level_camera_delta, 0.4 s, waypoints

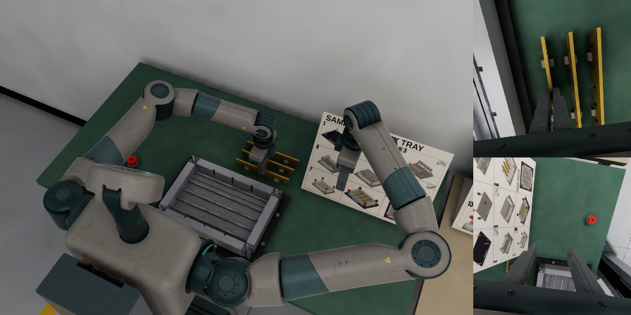R 269 1128 728, 0 100 0, -44 0 -90, 60. L 47 1426 958, 0 100 0, 45 0 89, 5. Base. Camera 1455, -3 81 58, 100 3 0

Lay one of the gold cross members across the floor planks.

L501473500500500500495 B500500500
